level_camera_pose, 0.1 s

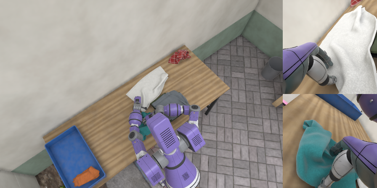R -10 1958 633, 0 100 0, -96 0 -29, 95, tips 15 -8 124, 21 102 125, 4 102 125, -12 102 122. L -112 1964 843, 0 99 16, 2 16 -99, 29, tips 14 -25 125, 21 -69 126, 4 -69 126, -12 -70 121. Base. Camera 1983, -4 90 43, 100 5 0
R497989408500600500404500471095t500500500i500500500m500500500r500500500 L472991461500599516502516401029t500500500i500500500m500500500r500500500 B500500500

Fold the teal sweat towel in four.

R497990408500600500404500471073t501519503i499489502m500494500r500495500 L471995460500599515503515401045t502515502m500499499
